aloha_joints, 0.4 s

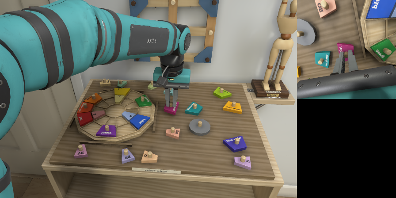R joints 17 11 101 0 68 -19, 715 -206 49, 0 0 -100, -2 100 0, 11. Camera 81 -276 541, 78 18 -60, 20 -98 -4
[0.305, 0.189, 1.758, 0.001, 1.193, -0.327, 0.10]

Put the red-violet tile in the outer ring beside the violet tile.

[0.276, 0.132, 1.742, -0.003, 1.262, -0.087, 0.00]
